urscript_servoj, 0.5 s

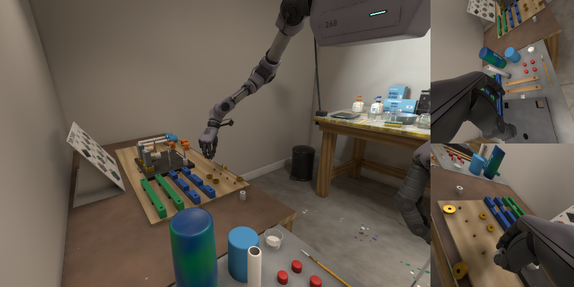R joints -29 46 96 69 -33 -41, 302 -466 84, 0 0 -100, 89 46 0, 11, tips 15 33 124, 21 57 125, 5 61 126, -11 40 60, -27 38 55. L joints 9 20 119 31 -103 -49, 449 342 298, 4 37 -93, -52 80 30, 65, tips 15 -7 125, 24 -86 125, 5 -87 125, -11 -40 66, -27 -37 60. Torso joints 796. Base. Camera 769 348 466, -49 -81 -32, -84 53 -5
servoj([-0.5010, 0.7971, 1.6680, 1.2059, -0.5770, -0.7081]) # right
rq_move(226) # right
set_thumb([0.015, 0.033, 0.124]) # right
set_index([0.021, 0.057, 0.125]) # right
set_middle([0.005, 0.061, 0.126]) # right
set_ring([-0.011, 0.040, 0.060]) # right
set_little([-0.027, 0.038, 0.055]) # right
servoj([0.1494, 0.3537, 2.0706, 0.5433, -1.7942, -0.8569]) # left
rq_move(83) # left
set_thumb([0.015, -0.007, 0.125]) # left
set_index([0.024, -0.086, 0.125]) # left
set_middle([0.005, -0.087, 0.125]) # left
set_ring([-0.011, -0.040, 0.066]) # left
set_little([-0.027, -0.037, 0.060]) # left
set_torso([0.796])
set_base([0.000, 0.000, 0.0000])

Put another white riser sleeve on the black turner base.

servoj([-0.3887, 0.8749, 1.7017, 0.9635, -0.6308, -0.2007]) # right
rq_move(255) # right
set_thumb([0.017, 0.052, 0.117]) # right
set_index([0.020, 0.049, 0.122]) # right
set_middle([0.005, 0.048, 0.120]) # right
set_ring([-0.011, 0.041, 0.057]) # right
set_little([-0.027, 0.040, 0.051]) # right
servoj([0.1499, 0.3526, 2.0707, 0.5410, -1.7949, -0.8578]) # left
set_thumb([0.015, -0.007, 0.124]) # left
set_index([0.024, -0.086, 0.126]) # left
set_middle([0.005, -0.088, 0.125]) # left
set_ring([-0.011, -0.040, 0.065]) # left
set_base([0.000, 0.000, 0.0001])
